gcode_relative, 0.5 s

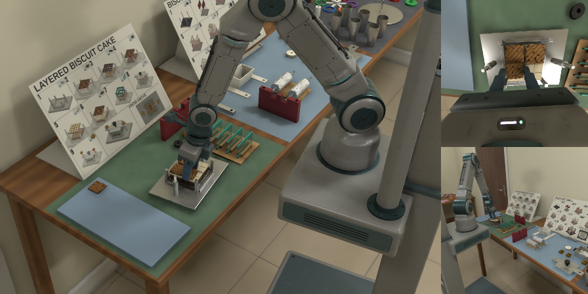R 443 161 867, 18 1 -98, 2 -100 0, 40. Base. Camera -145 1244 1982, 32 -70 -64, -91 -42 1

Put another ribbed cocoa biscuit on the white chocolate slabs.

G91 G1 X-2.2 Y-1.0 Z16.3 A-0.1 B1.9 C-0.5 S34.1
